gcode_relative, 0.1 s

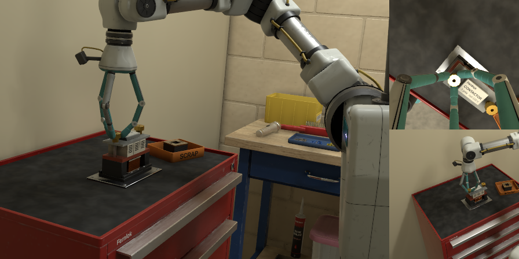R 577 -171 116, 0 1 -100, -3 -100 -1, 17, tips 0 -15 198, 14 5 199, -14 8 199. Base. Camera 154 866 392, 22 -95 -22, -97 -24 7

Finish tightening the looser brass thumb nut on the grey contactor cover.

G91 G1 X0.0 Y0.0 Z0.0 A0.0 B0.0 C0.0 S13.9
M100 (thumb) -0.5 -5.1 1.5
M100 (index) 8.1 1.9 2.5
M100 (middle) -5.5 6.1 2.5
